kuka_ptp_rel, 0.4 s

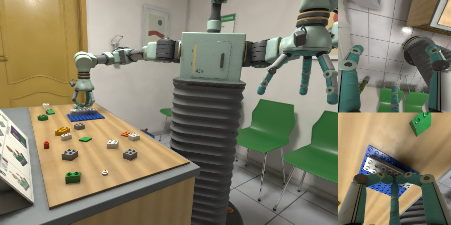R joints 98 125 -106 111 -128 100 -3, 117 -627 55, 0 0 -100, -74 67 0, 9, tips 0 -13 133, 11 6 133, -11 6 132. L joints 104 44 -87 102 -121 124 -74, 482 226 250, 0 0 -100, 0 -100 0, 142, tips 0 82 147, 71 -41 147, -71 -41 147. Torso joints 339. Base. Camera 1025 23 298, -95 -20 -23, -22 97 6

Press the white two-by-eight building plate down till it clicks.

R: PTP_REL {A1 0.52, A2 -3.92, A3 -0.58, A4 -5.02, A5 1.14, A6 -0.64, A7 -0.84}
R: GRIP(9.4)
L: PTP_REL {A1 -0.02, A2 -0.13, A3 -0.05, A4 -0.19, A5 -0.02, A6 -0.01, A7 -0.06}
